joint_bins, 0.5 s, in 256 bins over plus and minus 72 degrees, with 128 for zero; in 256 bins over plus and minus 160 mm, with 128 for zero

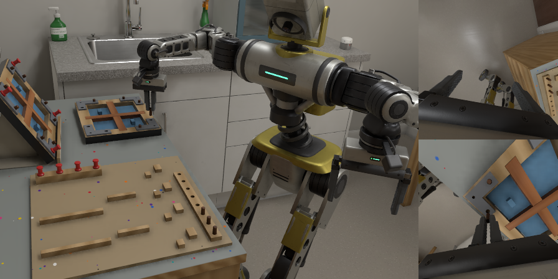R joints 97 133 -100 131 -99 93 -36, 139 -489 83, -6 -4 -100, 56 -83 0, 8. L joints 108 85 -91 120 -80 105 -119, 330 370 204, 0 0 -100, 42 -91 0, 110. Torso joints 369. Base. Camera 1069 597 671, -68 -58 -45, -67 74 6

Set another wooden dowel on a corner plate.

127 127 120 127 123 120 129 0 128 128 128 128 128 128 128 255 128 128 128 128
